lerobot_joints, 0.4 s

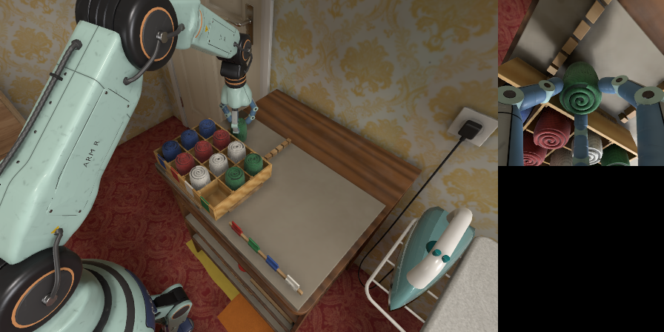R joints -30 43 76 -5 54 103, 509 299 91, 1 0 -100, 33 -94 0, 47, tips 0 -32 146, 27 16 146, -27 16 146. Torso joints 262. Base. Camera 169 -284 684, 35 54 -77, 83 -56 -1
{"j1.pos": -29.6, "j2.pos": 43.0, "j3.pos": 75.7, "j4.pos": -5.5, "j5.pos": 53.7, "j6.pos": 103.2, "grip.pos": 33, "thumb_x.pos": 0.0, "thumb_y.pos": -32.0, "thumb_z.pos": 145.7, "index_x.pos": 27.4, "index_y.pos": 15.7, "index_z.pos": 145.7, "middle_x.pos": -27.4, "middle_y.pos": 15.7, "middle_z.pos": 145.7, "t1.pos": 262.4, "forward.pos": 0.0, "left.pos": 0.0, "turn_left.pos": 0.0}

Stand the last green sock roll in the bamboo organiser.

{"j1.pos": -29.9, "j2.pos": 38.3, "j3.pos": 75.5, "j4.pos": -5.0, "j5.pos": 58.7, "j6.pos": 103.3, "grip.pos": 22, "thumb_x.pos": 0.0, "thumb_y.pos": -14.0, "thumb_z.pos": 139.0, "index_x.pos": 3.4, "index_y.pos": 2.0, "index_z.pos": 134.6, "middle_x.pos": -4.5, "middle_y.pos": 2.9, "middle_z.pos": 135.1, "t1.pos": 262.5, "forward.pos": 0.0, "left.pos": 0.0, "turn_left.pos": 0.0}
